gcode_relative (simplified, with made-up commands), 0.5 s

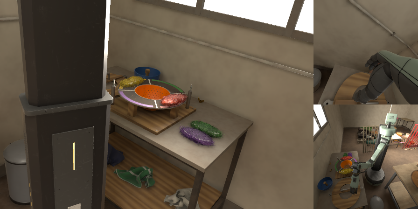R 726 -298 253, -1 -1 -100, 100 -1 -1, 93, tips 20 0 149, 27 112 150, 5 112 150, -17 113 146. Base. Camera -907 222 777, 73 -52 -45, -52 -84 13

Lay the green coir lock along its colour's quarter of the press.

G91 G1 X-0.9 Y-0.8 Z0.2 A0.0 B0.0 C0.0 S93.6
M100 (base) 0.0 0.0 -4.1
